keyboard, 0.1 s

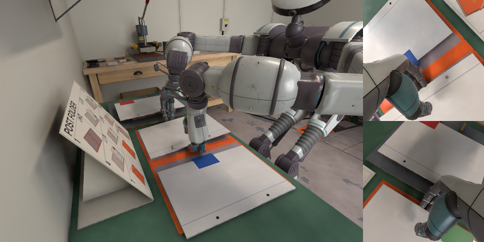R -74 384 797, 9 82 -57, -42 55 72, 40, tips 22 27 153, 30 88 155, 5 87 154. L 15 389 604, -16 73 66, -30 -67 68, 39, tips 22 -27 153, 30 -87 154, 6 -86 154. Base. Camera 434, -2 46 89, 100 5 0

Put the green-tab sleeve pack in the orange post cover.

R> d1 f3 x16 L> f3 x16
